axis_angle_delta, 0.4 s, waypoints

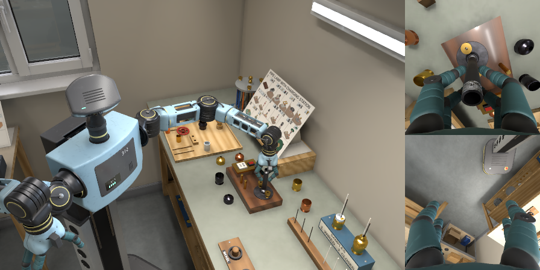R 271 -389 425, 0 0 -100, 0 100 0, 112, tips 19 -66 131, 19 66 131, -19 66 131, -19 -66 131. L 513 472 126, 0 0 -100, -90 -44 0, 19, tips 19 18 131, 19 -18 131, -19 -7 128, -19 9 128. Base. Camera 835 -630 1175, -41 69 -59, 86 51 0

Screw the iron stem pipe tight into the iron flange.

right position: 0.0 0.0 0.0; rotation: 0.18 -0.98 0.04 0.1
left position: -1.1 -1.3 0.0; rotation: 0.00 0.00 1.00 55.8; gripper: 2.4; thumb: 0.0 0.2 0.0; index: 0.0 -0.2 0.0; middle: 0.0 -1.0 0.2; ring: 0.0 0.9 0.2
